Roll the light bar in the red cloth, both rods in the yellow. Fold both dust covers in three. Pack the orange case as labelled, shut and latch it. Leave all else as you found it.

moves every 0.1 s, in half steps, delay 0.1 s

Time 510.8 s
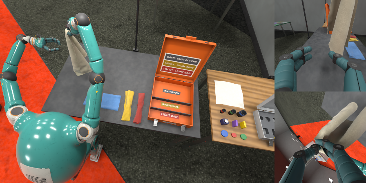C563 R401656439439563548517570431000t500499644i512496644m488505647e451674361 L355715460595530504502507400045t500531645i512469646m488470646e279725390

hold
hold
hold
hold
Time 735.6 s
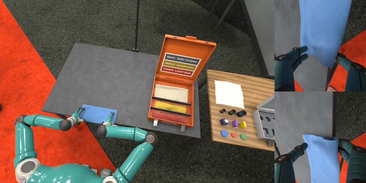C563 R463777331510582556485557420070t500457645i512544646m488544646e531722283 L404777338510582557485558420068t500543645i512458647m488458646e324740314

R501480502i500496500 L501482502
R501480502i500495500 L500482500
R500482504m500494500 L499484503
R501488506m500494500 L500488504
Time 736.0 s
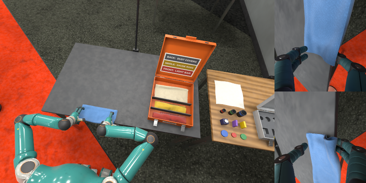C563 R463772331510582557485558420067t500457645i512541646m488542646e531720283 L404773339510582557485558420068t500543645i512458647m488458646e324738314

R501490506i500499500 L501492506
R500492504i500502500m500501500 L502492503
Rm500503500 L501494502
Rm500504500
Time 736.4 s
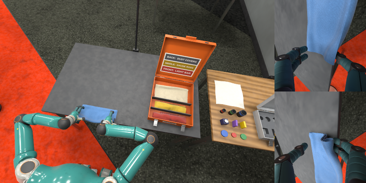C563 R463770332510582557485558420065t500457645i512540646m488539646e531719283 L404771340510582557485558420068t500543645i512458647m488458646e324737315

hold
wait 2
R500494496 L499498498
R500490493 L500494496
R499488491 L499492494
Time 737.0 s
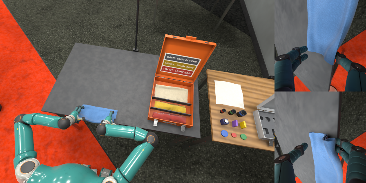C563 R463770331510582557485558420067t500457645i512541646m488542646e531718283 L404770339510582557485558420068t500543645i512458647m488458646e324736315

R498488492499500498500 L499492494497500499500
R499486494 L500490496
R500484496 L499488498500500500500
R501484497 L500488496
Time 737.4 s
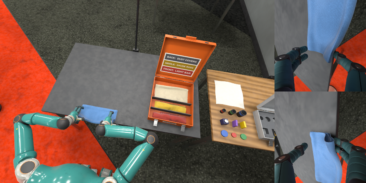C563 R463767330511582556485557419067t500457645i512541646m488542646e530717283 L404769338511582556485557419068t500543645i512458647m488458646e324735315

R499486498 L501488497
R500488500 L500490500
R499490503 L500492504
R500492504 L500494504
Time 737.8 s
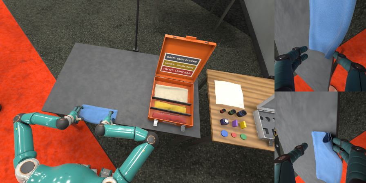C563 R463764330511582556485557419067t500457645i512541646m488542646e530715282 L404766338510582556485557419068t500543645i512458647m488458646e325734315

R500494504 L500494504
R501496502
L501498502
hold
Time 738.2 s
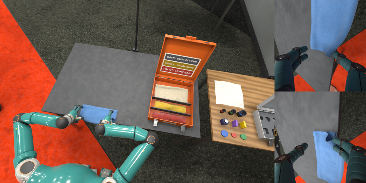C563 R463763330511582556485557419067t500457645i512541646m488542646e530715282 L404765339510582556485557419068t500543645i512458647m488458646e325733315

hold
hold
hold
hold
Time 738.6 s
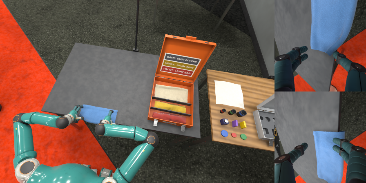C563 R463763330511582556485557420067t500457645i512541646m488542646e530715282 L404765339510582556485557419068t500543645i512458647m488458646e325733315

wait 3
R499504491 L499502494
R496508481 L497502488
R495510477 L497504483
R494512478501500502500 L497504483
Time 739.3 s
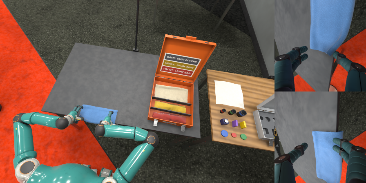C563 R463764328511582556485557420067t500457645i512541646m488542646e530715282 L404765338510582556485557419068t500543645i512458647m488458646e325733315

R496516481 L496506486
R498520485 L497508488
R497522488 L497510488
R498522489 L498512485
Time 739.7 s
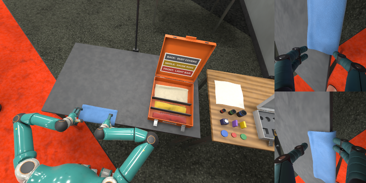C563 R462767324510582557484558420067t500457645i512541646m488542646e531717283 L403767334511582556485557419068t500543645i512458647m488458646e324734315

R499522491 L498512485
R498524492 L498512489
R499524494 L499514491
R500526496e497508502 L499516494
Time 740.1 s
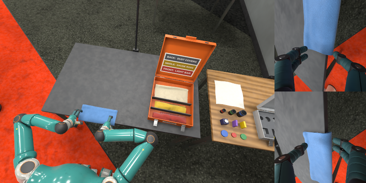C563 R461773322510582557485558420067t500457645i512541646m488542646e530721283 L402769331510582556485557419068t500543645i512458647m488458646e324736315

R499526498 L500518496
R500524500 L498518497
R500526500 L500518496
R500524500 L499516498
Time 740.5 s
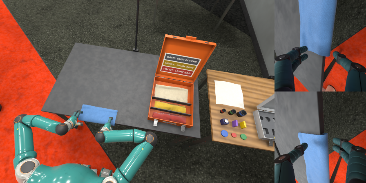C563 R462778322510582557485558420067t500457645i512541646m488542646e530723284 L402773330511582556485557419068t500543645i512458647m488458646e324738314

R500514500 L500510500
L500504500
R500500500
hold
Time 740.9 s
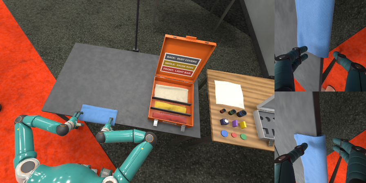C563 R461781322510582557485558420067t500457645i512541646m488542646e530724284 L402775330511582556485557419068t500543645i512458647m488458646e324739314

hold
R494502501 L506506499
R488502503 L512510497
R483502503 L514514496
R483502503 L516514495
R483502503 L516514495
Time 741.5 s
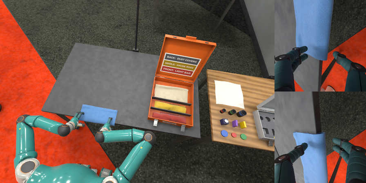C563 R459781322510582557485557420067t500457645i512541646m488542646e528725286 L404777330511582556485557419068t500543645i512458647m488458646e326740315

R484502505499500498500 L516512495
R484502505 L516514495500502500500
R483502503 L515512498e516500507
R485502509 L518508503e518490510
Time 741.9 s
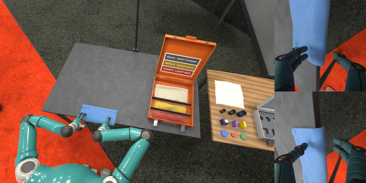C563 R455782323511582556485557419067t500457645i512541646m488542646e523726289 L408780328511582556484557419068t500543645i512458647m488458646e331743316

R484502517 L521506508e522488510
R485500518 L522504510e521494508
R485500518 L522504510
R483502518 L522504510
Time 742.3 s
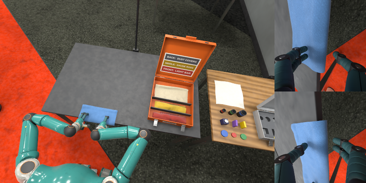C563 R453782326511582556485557419067t500457645i512541646m488542646e521726291 L412781330511582556484557420068t500543645i512458647m488458646e334741318

R485500518 L521504511
R493500519 L515502514
R498498520 L509500518
R501498521 L507498519
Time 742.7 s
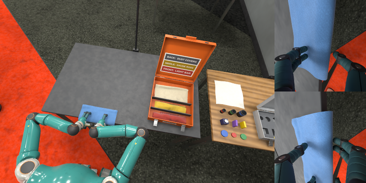C563 R450782330511582556485557419067t500457645i512541646m488542646e518727292 L416782333511582556484557419068t500543645i512458647m488458646e338742319

R501498518 L504496519
R504494511 L500494512
R507490503 L496490505
R507488500 L496488500
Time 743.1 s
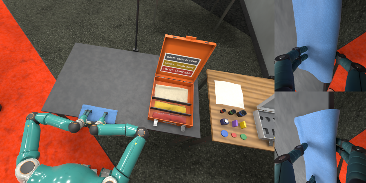C563 R450781333511582556485557419069t500457645i512543646m488543646e518726292 L417781336511582556484557419068t500543645i512458647m488458646e338741319

R506486499m500497500 L494488501
R511486498 L489488502
R514486496i500497500m500495500 L486486499
R517486494 L485486498
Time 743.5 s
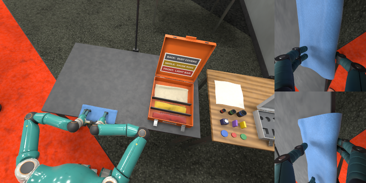C563 R452779333511582556485557419070t500457645i512544646m488545646e520725291 L416779336511582556484557420068t500543645i512458647m488458646e336740319

R517486494i500496501 L484486500
R516486495m500496500 L485486502
R512486497 L485486502
R513486499i500499500 L485486502
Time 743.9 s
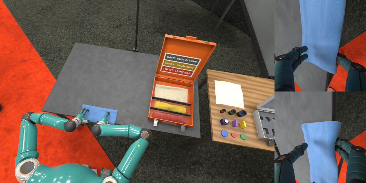C563 R455776331511582556485557419068t500457645i512542647m488542646e523723289 L412776336511582556484557420068t500543645i512458647m488458646e333737318

R515486498 L488486503
R513488499m500497501 L487488506
R513488502 L487490506
R513488502i500501500m500501500 L485490507
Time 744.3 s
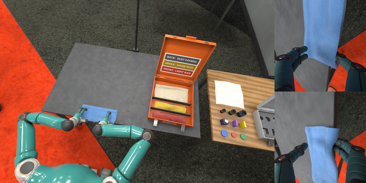C563 R458773331511582556485557419066t500457645i512541647m488540647e526721287 L409773337511582556484557420068t500543645i512458647m488458646e329735317

R514488503 L486490508
R515494502m500502499 L488494507
R515498502 L487496510
R514498503m500501500 L487498510
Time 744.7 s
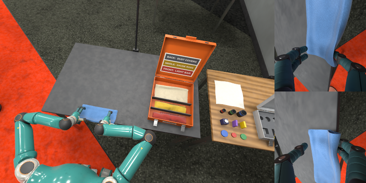C563 R461771332511582556485557420067t500457645i512542647m488541647e528720285 L406771338511582556484557420068t500543645i512458647m488458646e326733316

R512498504 L489498509
R509498504 L492498507
hold
L500500500
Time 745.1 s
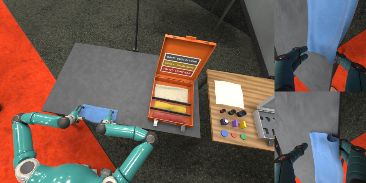C563 R463770332511582556485557419068t500457645i512542647m488542647e530719283 L404770340511582556484557419068t500543645i512458647m488458646e324733314

hold
hold
R500504500495500503500t500505500i500495500m500495500 L502504499496500500500t500495500i500505500m500505500
R499508498489500504500 L501508497489498502500
R500508500486500504500t500505500m500495500 L501508497488498503500t500495500i500505500m500505500
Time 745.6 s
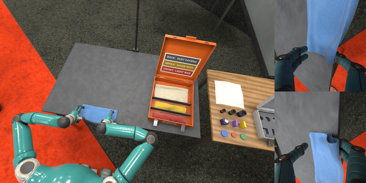C563 R464771332510584553484554417062t500460645i512539647m488539647e531719283 L404771340510584553485554417062t500540645i512461647m488461646e324733315

R499508498486500504500t500505500i500495500m500495500 L500506500488500503500t500495500i500505500m500505500
R499506498486500504500t500505500i500495500m500495500e502494499 L500506500487500501500t500495500i500505500m500505500
R499506498486498504500t500505500i500495500m500495500 L499506498485500502500t500495500i500505500m500505500
R500506500487500501500t500505500i500495500m500495500 L499506498486500504500t500495500i500505500m500505500
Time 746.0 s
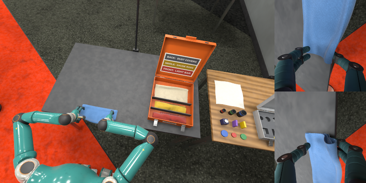C563 R463772332508589545483546413052t500465645i512534647m488535647e531719283 L404773340509588546484547413052t500535645i512466647m488466647e325733315

R500506500487500501500t500505500i500494500m500495500 L499506498488500503500t500495500i500505500m500505500
R499504498488500503500t500505500i500494500m500495500 L501506497487500501500t500495500i500505500m500505500
R499504498486500504500t500505500i500494500m500495500 L501506497487500501500t500495500i500505500m500505500
R499506498486500504500t500505500i500494500m500495500 L501506497486500504500t500495500i500506500m500505500
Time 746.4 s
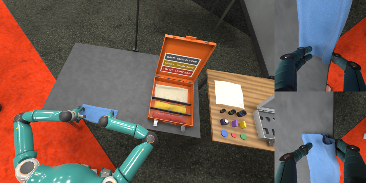C563 R463774331506593536482537409041t500471645i512528647m488529647e530719283 L404774339507593537483537409041t500530645i512471647m488471647e326733316

R499506498488500503500t500505500i500494500m500495500 L499506498486500504500t500495500i500506500m500505500
R500504496488500503500t500505500i500494500m500495500 L499504498487500501500t500495500i500506500m500505500
R500504496485500502500t500505500i500494500m500495500 L499504498487500501500t500495500i500506500m500505500
R499504498485498502500t500505500i500494500m500495500 L501504497488500503500t500495500i500506500m500505500
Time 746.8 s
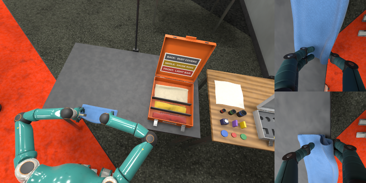C563 R463775330504597525482526405027t500478645i512520647m488523647e529720284 L404775338505596526483526405028t500523645i512479647m488478647e327733316

R499504498488500503500t500505500i500494500m500495500 L501504497488500503500t500495500i500506500m500505500
R501502497488500503500t500505500i500494499m500495500 L501502497487500501500t500495500i500506500m500505500
R500502496488500503500t500504500i500494499m500495500 L498502497487500501500t500495500i500506500m500505500
R500502496489500502500t500504500i500494500m500495500 L498502497488500503500t500495500i500506500m500505500
